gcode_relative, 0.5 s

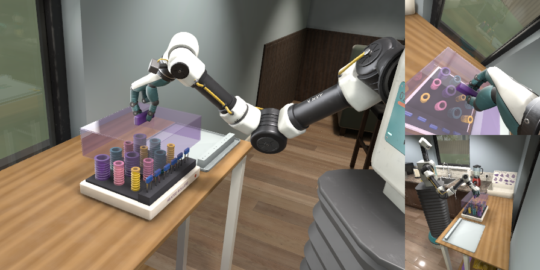R 512 -453 225, 0 0 -100, 84 -55 0, 11, tips 15 33 124, 23 59 125, 6 59 125, -10 42 56, -22 42 51. Base. Camera 478 521 601, -12 -91 -40, -99 10 7

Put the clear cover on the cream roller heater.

G91 G1 X0.0 Y-0.6 Z-28.7 A-0.8 B-1.5 C0.0 S0.0
